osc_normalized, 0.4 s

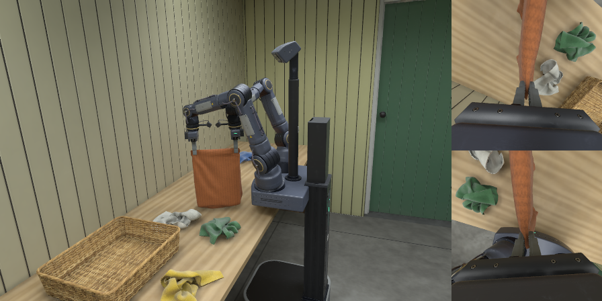R 252 123 1131, 0 -1 -100, 42 -91 1, 8. L 452 215 1132, -1 0 -100, -42 91 0, 7. Base. Camera -407 1658 1612, 41 -87 -28, -91 -41 -5

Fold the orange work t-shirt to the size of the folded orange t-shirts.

[-0.003, -0.016, -0.004, 0.000, 0.000, 0.000, 0.88, -0.004, -0.008, 0.000, 0.000, 0.000, 0.000, 0.91, 0.000, 0.000, 0.000]
